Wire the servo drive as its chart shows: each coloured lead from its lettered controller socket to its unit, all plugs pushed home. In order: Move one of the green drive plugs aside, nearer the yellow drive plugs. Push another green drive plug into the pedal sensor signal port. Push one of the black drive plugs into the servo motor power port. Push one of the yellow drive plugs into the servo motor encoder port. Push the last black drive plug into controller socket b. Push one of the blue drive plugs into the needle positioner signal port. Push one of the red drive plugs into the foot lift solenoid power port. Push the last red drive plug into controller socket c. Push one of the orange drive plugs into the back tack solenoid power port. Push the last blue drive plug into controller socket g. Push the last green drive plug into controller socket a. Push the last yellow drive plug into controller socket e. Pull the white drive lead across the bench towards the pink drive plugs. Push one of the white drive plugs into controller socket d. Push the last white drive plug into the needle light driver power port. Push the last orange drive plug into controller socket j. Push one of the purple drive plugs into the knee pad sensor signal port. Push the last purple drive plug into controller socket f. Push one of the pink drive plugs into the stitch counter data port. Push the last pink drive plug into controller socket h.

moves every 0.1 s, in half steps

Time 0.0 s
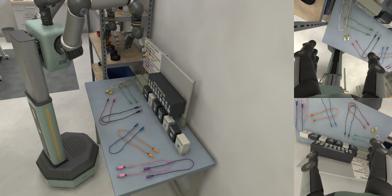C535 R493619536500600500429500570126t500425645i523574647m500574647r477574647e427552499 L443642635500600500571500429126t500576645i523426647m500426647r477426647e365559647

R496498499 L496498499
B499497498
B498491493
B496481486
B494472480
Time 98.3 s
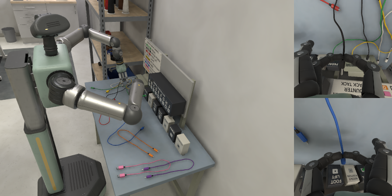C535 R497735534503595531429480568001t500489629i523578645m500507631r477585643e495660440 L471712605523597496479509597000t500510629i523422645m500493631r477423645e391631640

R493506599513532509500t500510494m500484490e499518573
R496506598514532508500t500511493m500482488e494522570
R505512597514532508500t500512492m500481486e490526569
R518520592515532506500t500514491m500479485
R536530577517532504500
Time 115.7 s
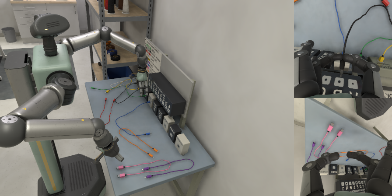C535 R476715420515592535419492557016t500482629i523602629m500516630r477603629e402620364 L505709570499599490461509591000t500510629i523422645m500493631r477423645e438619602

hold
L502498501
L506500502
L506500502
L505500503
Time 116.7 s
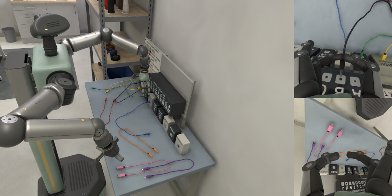C535 R476715420515592535419492557016t500482629i523602629m500516630r477603629e402620364 L509709571499599490461509591000t500510629i523422645m500493631r477423645e440620598

L507498505
L505498506
L505498506
L505498503
L505500503
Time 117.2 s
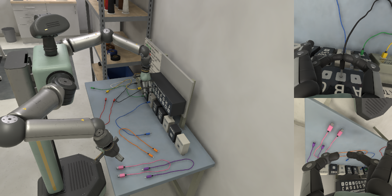C535 R476715420515592535419492557016t500482629i523602629m500516630r477603629e402620364 L511709572499599490461509591000t500510629i523422645m500493631r477423645e441620596

hold
hold
hold
L499494502502498497500
L499492502503498492500
L499490502504498488500
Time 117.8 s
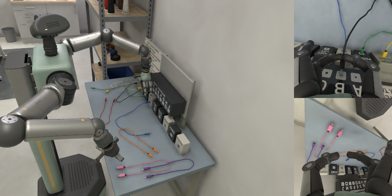C535 R476715420515592535419492557016t500482629i523602629m500516630r477603629e402620364 L512709572501600491460509591000t500510629i523422645m500493631r477423645e441620597

L500490503505498486500
L500490503505498486500
L500490503507500487500
L502490504505500489500
L505492503t500486490m500523483
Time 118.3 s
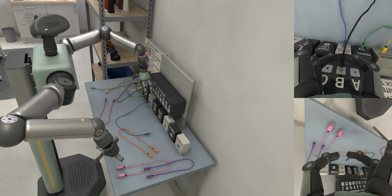C535 R476715420515592535419492557016t500482629i523602629m500516630r477603629e402620364 L513707573512599496460508591000t500510629i523422645m500493632r477423645e437618602

L508494506
L511496505
L513496507
L511496505
L510496507
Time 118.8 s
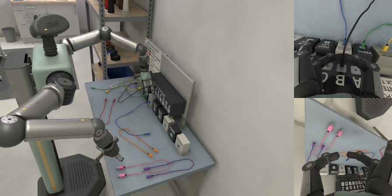C535 R476715420515592535419492557016t500482629i523602629m500516630r477603629e402620364 L515707574512599496460508591000t500510630i523422645m500493632r477423645e438619600

L511496508
L516496509
L519496511
L519496511
L516496509
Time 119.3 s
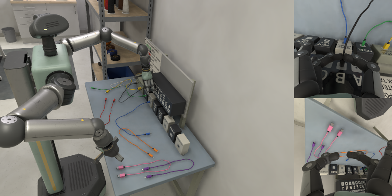C535 R476715420515592535419492557016t500482629i523602629m500516630r477603629e402620364 L518707575512599496460508591000t500510630i523422645m500493632r477423645e440620598

L514496508
L517494510
L521494512
L525494513
L528494513
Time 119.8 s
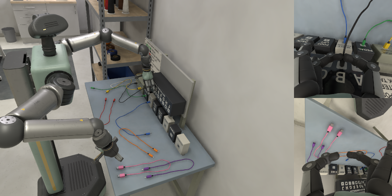C535 R475714420516592535419492557016t500482629i523602629m500516630r477603629e402620364 L518707575511599496460508591000t500510630i523422645m500492632r477423645e441620596

L502502504500500500500
hold
hold
hold
hold
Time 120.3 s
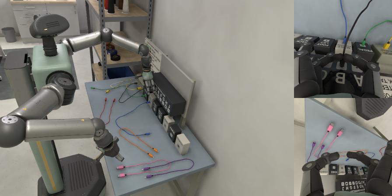C535 R476715420515592535419492557016t500482629i523602629m500516630r477603629e402620364 L518708575511599496460508591000t500510630i523422645m500493632r477423645e441620597

hold
L499500502
hold
hold
hold
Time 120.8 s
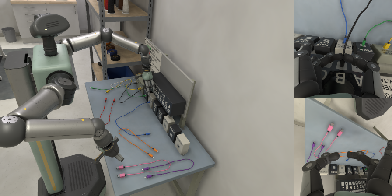C535 R476715420515592535419492557016t500482629i523602629m500516630r477603629e402620364 L518708575511599496460508591000t500510630i523422645m500493632r477423645e440620597

L497498500
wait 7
Lt500485490m500523482
L499498502t500488491i500497498m500519485r500496498
L502498504t500497496i500487493m500507493r500487493
Lt500506500i500481489m500495498r500481489
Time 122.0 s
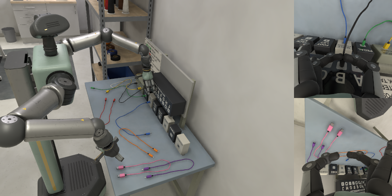C535 R476715420515592535419492557016t500482629i523602629m500516630r477603629e402620364 L518708575511599496460508591000t500510629i523419643m500492632r477419643e440620597

L503498502t500508501i500480487m500492499r500483489
Lt500508500i500486490m500491499r500488492
Lt500508500m500494500r500492494
Lr500494495
Lt500502500
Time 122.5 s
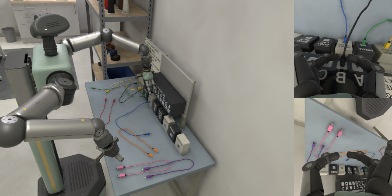C535 R476715420515592535419492557016t500482629i523602629m500516630r477603629e402620364 L519708575511599496460508592018t500519629i523397629m500484630r477400632e441620597

Lt500499500r500496496
L497496500
Lt500498500m500501500r500497498
L496496502r500497497
L496494502r500498498
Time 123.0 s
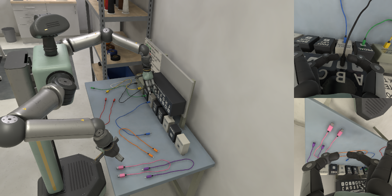C535 R476715420515592535419492557016t500482629i523602629m500516630r477603629e402620364 L519707575511599496460508592016t500518629i523397629m500484630r477397629e440620597

L496492502
L493480500r500499500
L488466499r500498499
L466456493500492497500r500501501
L438454483500480497500r500502502e463454538
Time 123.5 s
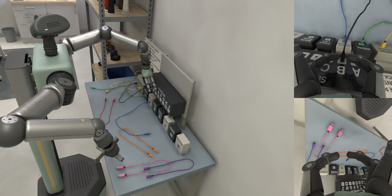C535 R476715420515592535419492557016t500482629i523602629m500516630r477603629e402620364 L515701575512599496458508590016t500518629i523397629m500484630r477395627e437616600

L418472481501472498500e456460545
L406496487502468497500r500499499e457482550
L404522497502466497500e455488549
L407536507502466497500e461498544
L409546514501466498500e467514543
